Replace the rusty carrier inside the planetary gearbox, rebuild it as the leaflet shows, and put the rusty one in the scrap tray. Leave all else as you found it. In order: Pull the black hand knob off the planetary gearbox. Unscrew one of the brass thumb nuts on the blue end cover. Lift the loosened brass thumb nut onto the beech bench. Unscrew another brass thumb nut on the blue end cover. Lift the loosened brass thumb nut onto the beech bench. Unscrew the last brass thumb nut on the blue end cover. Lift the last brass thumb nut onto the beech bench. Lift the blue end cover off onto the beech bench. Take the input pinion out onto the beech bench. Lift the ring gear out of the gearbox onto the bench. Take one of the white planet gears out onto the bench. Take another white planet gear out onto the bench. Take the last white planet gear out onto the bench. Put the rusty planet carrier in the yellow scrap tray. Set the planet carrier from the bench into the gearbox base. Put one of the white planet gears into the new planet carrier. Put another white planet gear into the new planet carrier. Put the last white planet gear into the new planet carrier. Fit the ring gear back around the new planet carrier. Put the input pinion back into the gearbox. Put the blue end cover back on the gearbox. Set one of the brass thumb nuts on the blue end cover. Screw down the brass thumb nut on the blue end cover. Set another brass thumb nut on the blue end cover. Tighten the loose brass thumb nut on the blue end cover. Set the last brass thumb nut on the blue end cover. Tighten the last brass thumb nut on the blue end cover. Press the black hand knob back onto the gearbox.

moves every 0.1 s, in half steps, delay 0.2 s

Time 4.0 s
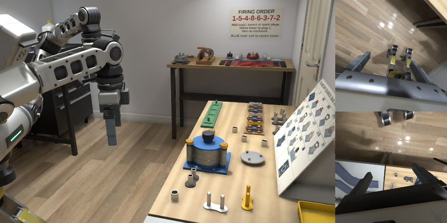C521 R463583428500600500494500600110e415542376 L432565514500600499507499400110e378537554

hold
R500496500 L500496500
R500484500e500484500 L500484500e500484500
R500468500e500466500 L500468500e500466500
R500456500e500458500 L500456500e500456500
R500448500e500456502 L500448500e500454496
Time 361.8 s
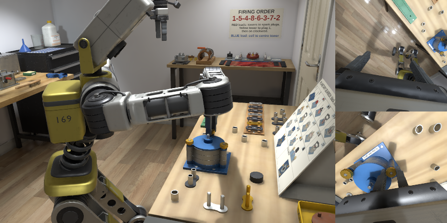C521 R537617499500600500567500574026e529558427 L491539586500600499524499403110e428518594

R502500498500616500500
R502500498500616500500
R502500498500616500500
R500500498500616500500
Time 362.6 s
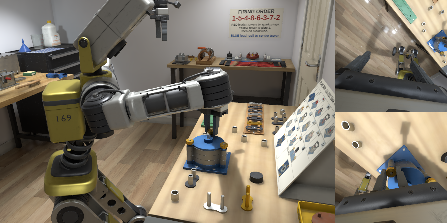C521 R538617499500600500560500420026e528553428 L491539586500600499524499403110e428518594

R500500500500614500500
R500500500500616500500e494480502
R500500500500618500500
R500500500500610500500
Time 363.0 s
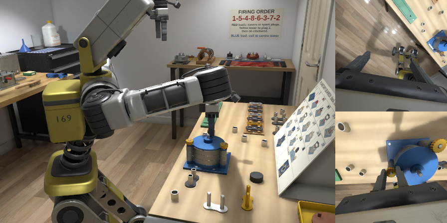C521 R538617499501600500489500401026e527550428 L491539586500600499524499403110e428518594

R500500500502570500500
hold
hold
R500500500500504500500
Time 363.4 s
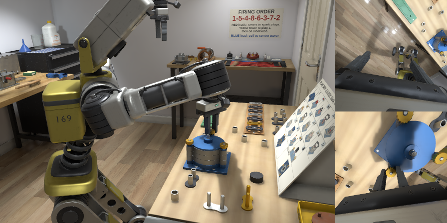C521 R537617499501600500420501440027e526547429 L491539586500600499524499403110e428518594

hold
R500500500500504500529
hold
hold
hold
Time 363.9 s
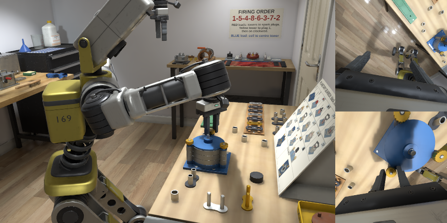C521 R538617499501600500418501442047e526547429 L491539586500600499524499403110e428518594

R500496500
R500484500
R502472500500498500500
R502468496500488500500
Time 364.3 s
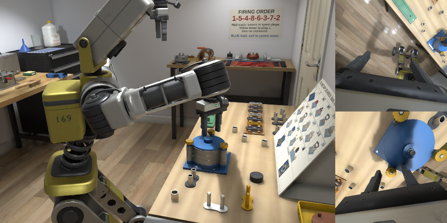C521 R538616499501600500418501443056e526547429 L491539586500600499524499403110e428518594

R505470492500478500500
R509474487500462500500
R513478481500446500500
R518482475498428500500
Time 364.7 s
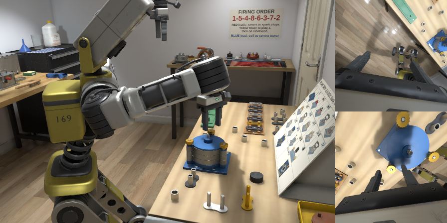C521 R538610498501600500423501436056e525544427 L491539586500600499524499403110e428518594

R524488468498416500500
R527494462500410500500
R531498455500408500500
R532502449500406500500e497514462
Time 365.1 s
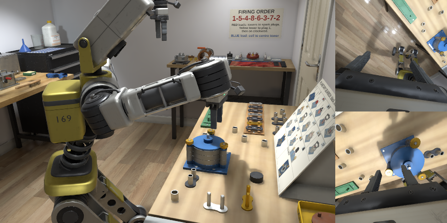C521 R542606492500600500465500406056e525546422 L491539586500600499524499403110e428518594

R536506447500406500500e495514462
R536508447500406500500e495518464
R536510447500406500500e495520466
R536512447500406498500e493518466
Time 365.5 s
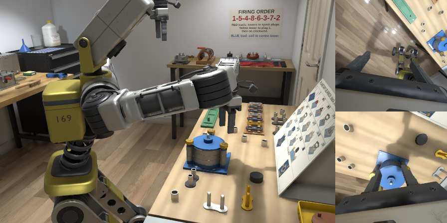C521 R549606482500600500534500406056e525550414 L491539586500600499524499403110e428518594

R536516447500406498500
R536520447500406500500
R534522451500406500500
R531526455498406500500
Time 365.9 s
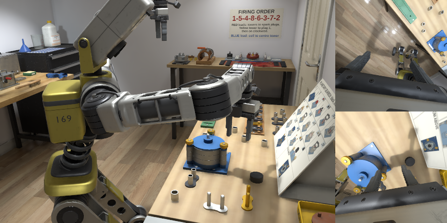C521 R557609470500600500588500452056e523554406 L491539586500600499524499403110e428518594

R527530460498408498500
R521532466500408500500
R520534472500406500500e497514490
R516536479500408500500e497512492
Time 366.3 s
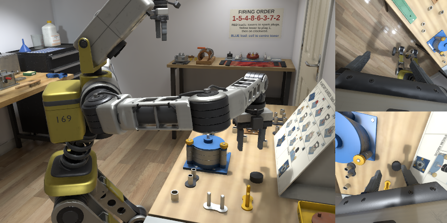C521 R564615460500600500598500520056e522559401 L491539586500600499524499403110e428518594

R511538483500414500500
R507536489500428500500
R505532492500444500500
R504526496500460500500
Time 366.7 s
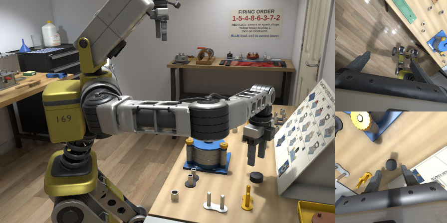C521 R568623454500600500563500578056e522563399 L491539586500600499524499403110e428518594

R500522498500476500500
R500512500500490500500
hold
hold
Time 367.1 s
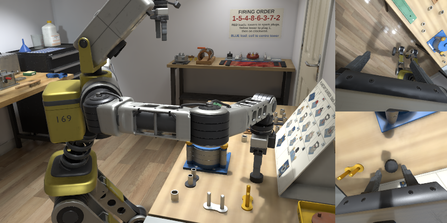C521 R568629453500600500535500594056e522566399 L491539586500600499524499403110e428518594

hold
R498510502
R498522502500500498500
R500532500
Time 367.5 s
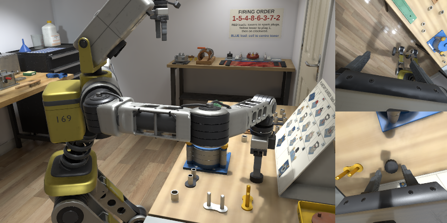C521 R568630453500600500534500594056e522566399 L491539586500600499524499403110e428518594

R500532500
R500526500
R500520500
R500510500
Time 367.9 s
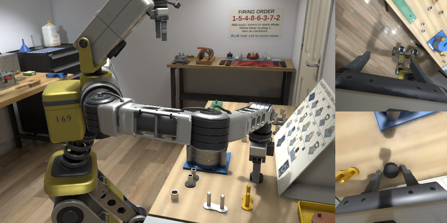C521 R568636454500600500534500594056e522569399 L491539586500600499524499403110e428518594

hold
hold
R500500500500500500460
R500500500500500500460
R500500500500500500460
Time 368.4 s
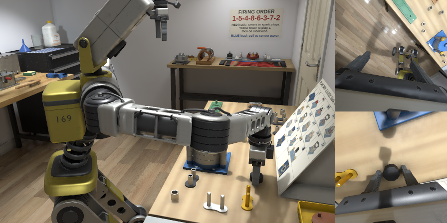C521 R568638454501600500534500594056e522570399 L491539586500600499524499403110e428518594

R500500500500500500490
R500494500500500500490
R500484500500500500490
R500470500
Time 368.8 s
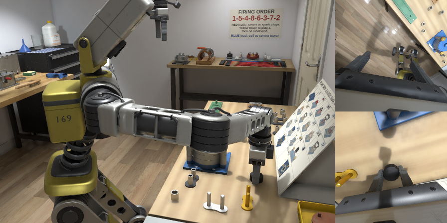C521 R568638454501600500534500594041e522570399 L491539586500600499524499403110e428518594

R498456502
R492440507
R485426513
R474420522e496458500
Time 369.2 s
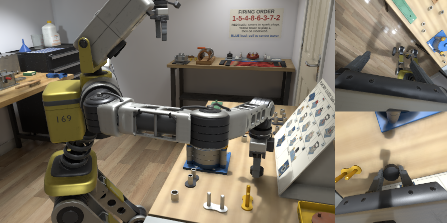C521 R568630454501600500534500594041e522568399 L491539586500600499524499403110e428518594

R458420533
R445430544500500502500
R436442553
R430454558
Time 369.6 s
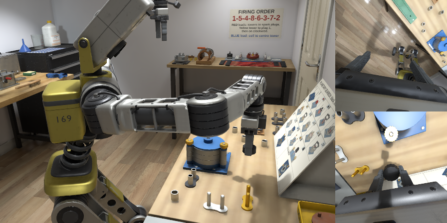C521 R561613460501600500534500594041e521560399 L491539586500600499524499403110e428518594

R427466562
R428478560
R434486553
R445498544
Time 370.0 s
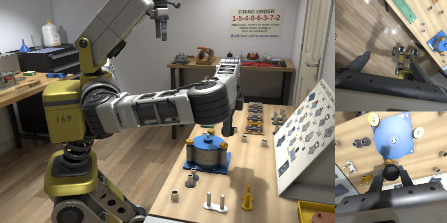C521 R545604473501600500534500594041e522554403 L491539586500600499524499403110e428518594

R459510535
R474520522
R487524511e503502508
R496518504
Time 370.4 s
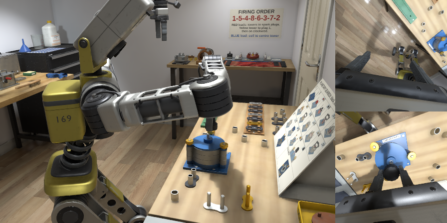C521 R534604482500600500534500594041e524552410 L491539586500600499524499403110e428518594

hold
R500502500
hold
hold
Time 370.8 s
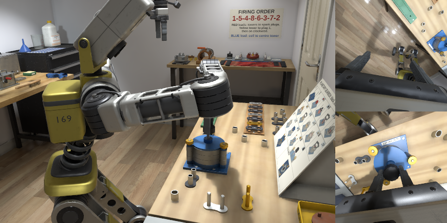C521 R533607483500600500534500594041e525553411 L491539586500600499524499403110e428518594

R500506498
R500512498
R500514498
R500510500
R500508500
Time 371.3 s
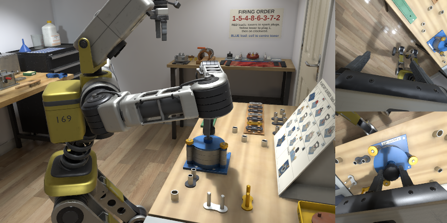C521 R533608482500600500534500594041e525554411 L491539586500600499524499403110e428518594

R500510500
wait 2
R500508500
R502506500
hold
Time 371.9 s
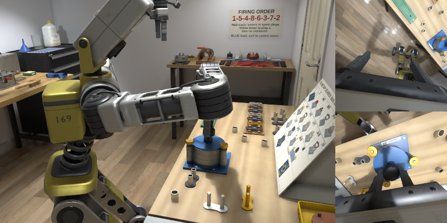C521 R533610482500600500534500594041e525554411 L491539586500600499524499403110e428518594

R502506502
R500506504
R498506502
hold
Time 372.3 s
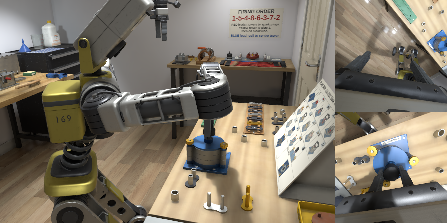C521 R533610482500600500534500594041e525554411 L491539586500600499524499403110e428518594

R496506500
hold
R498506498
hold
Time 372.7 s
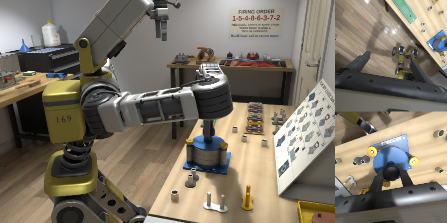C521 R533610482500600500534500594041e525554411 L491539586500600499524499403110e428518594

R500506498
hold
R502506498
R502508498
R500510500
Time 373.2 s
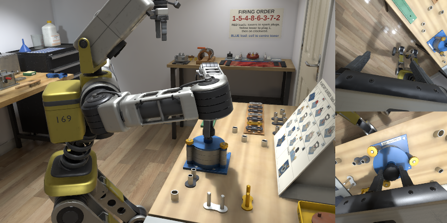C521 R533610482500600500534499594041e525554410 L491539586500600499524499403110e428518594

hold
hold
R502508500
R506506498
R504506500
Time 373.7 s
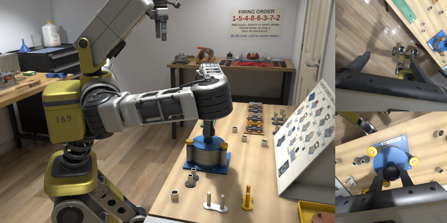C521 R533610482500600500534500594041e525554411 L491539586500600499524499403110e428518594

R502506504
R500506504
R496506504
R494506502
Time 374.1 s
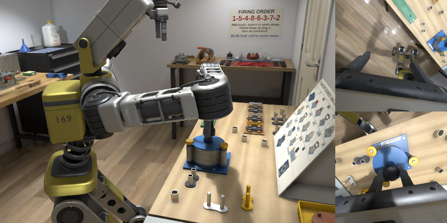C521 R533610483500600500534500594041e525554411 L491539586500600499524499403110e428518594

R494506500
R496506496
R496506494
R498506494
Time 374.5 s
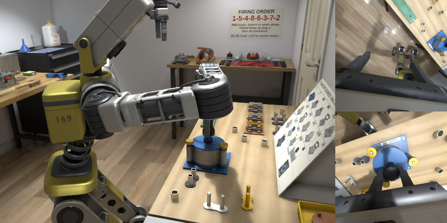C521 R533610483501600500534500594041e525554411 L491539586500600499524499403110e428518594

R502500496
R504500496
R506500496
R504502500
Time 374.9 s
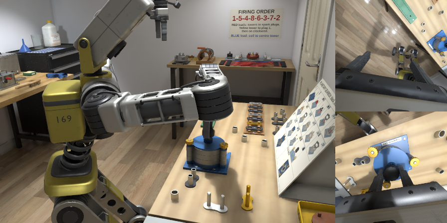C521 R532610482500600500534500594041e525555410 L491539586500600499524499403110e428518594

R502504502
R500504502
hold
hold
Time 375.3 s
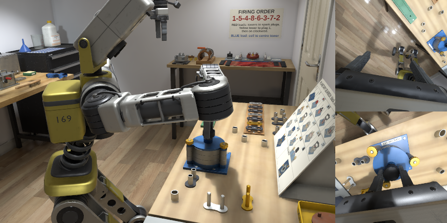C521 R533611482500600500534500594041e525555410 L491539586500600499524499403110e428518594

hold
R500508500
R500514500
R500516500
R500514500
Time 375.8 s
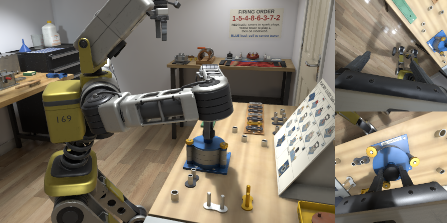C521 R533612482500600500534500594041e525555411 L491539586500600499524499403110e428518594

R502516498
R502522498
R502526498
R502532498
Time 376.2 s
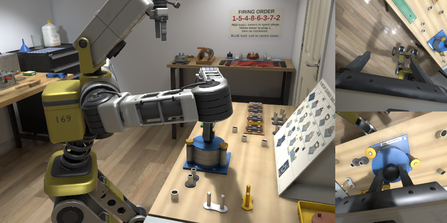C521 R532613483500600500534499594041e525556411 L491539586500600499524499403110e428518594

hold
hold
R502520498
R502510498
R502502498
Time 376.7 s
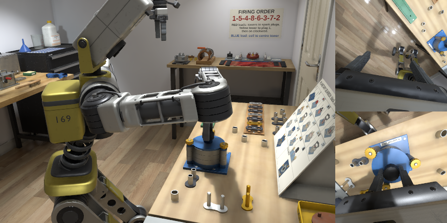C521 R532613483501600500534499594041e525556411 L491539586500600499524499403110e428518594

R502496498
R502494498
hold
hold
